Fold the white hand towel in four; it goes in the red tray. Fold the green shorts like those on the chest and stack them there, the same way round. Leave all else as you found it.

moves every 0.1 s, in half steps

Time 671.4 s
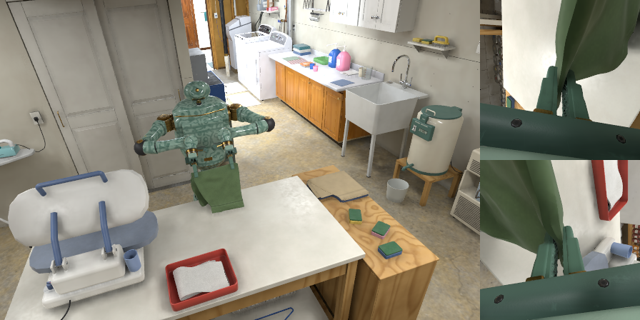C531 R416734608516570430515428432008e336701649 L467736623516570431484571569007e524697691

R502446488512500504500 L504446488512500504500e494460497
R502448488512502504500 L503448490512500504500
R502448488512502502500 L501446490512500502500
R501446490512500502500 L501446492512500502500
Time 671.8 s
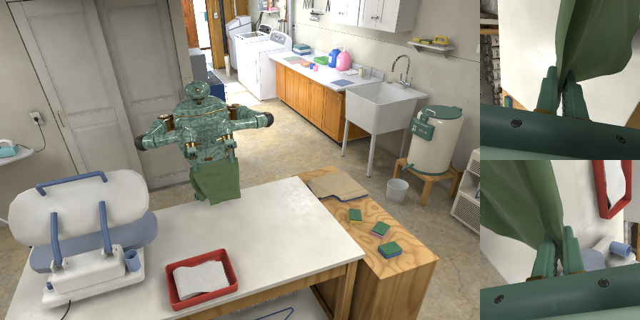C531 R417722605514577438516436425008e339693648 L468723620514577438483563575007e522689690

R501448492512500504500 L501448494512500504500
R501458494510500503500 L503456496510500503500
R501468496506500501500 L503468496508500501500
R498482498 L500484498
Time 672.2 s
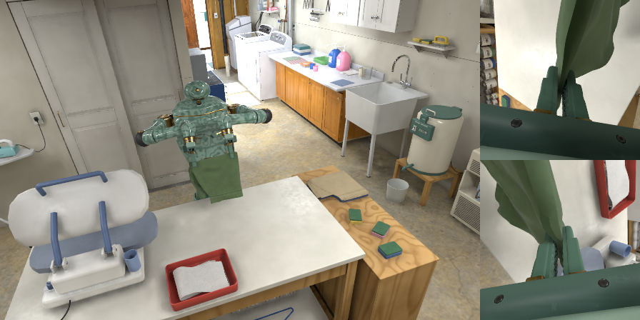C531 R418713604513582444518442420008e341687648 L468714618512582444482557580007e520683689

hold
L500498502
hold
hold
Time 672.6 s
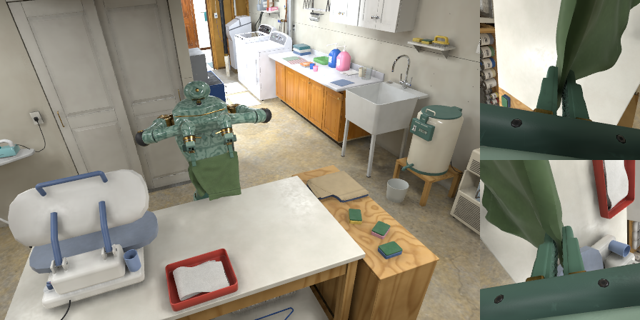C531 R417712604513582444518442420008e341687648 L468714618512582444482557580007e519683689

hold
hold
hold
hold
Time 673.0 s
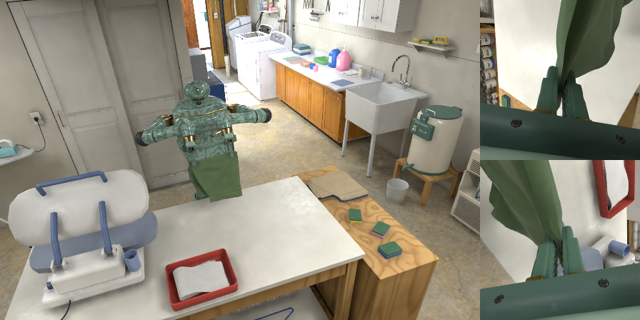C531 R417712604513581444518442420008e341687648 L468714618512582444482557580007e519683689

hold
hold
hold
hold
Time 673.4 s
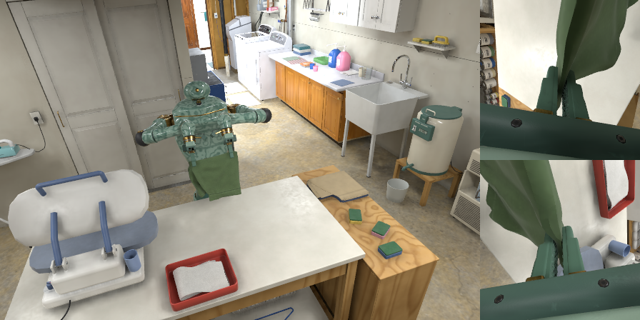C531 R417712604513581444518442420008e341687648 L468714618512582444482557580007e519683689

hold
hold
hold
hold
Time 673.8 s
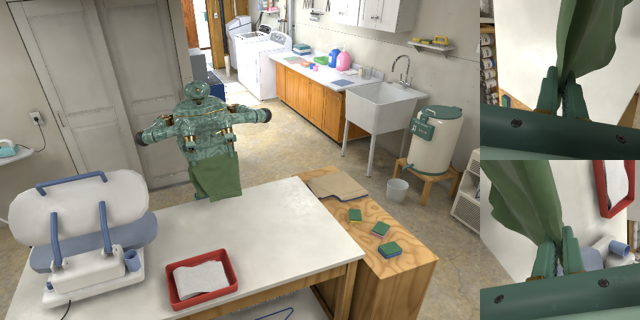C531 R417712604513581444518442420008e341687648 L468714618512582444482557580007e519683689

hold
hold
hold
hold
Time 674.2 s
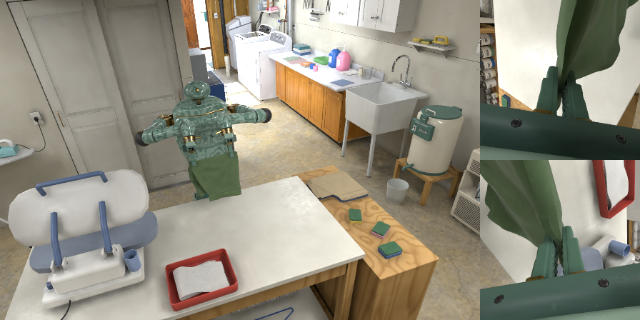C531 R417712604513581444518442420008e341687648 L468714618512582444482557580007e519683689

hold
hold
hold
hold
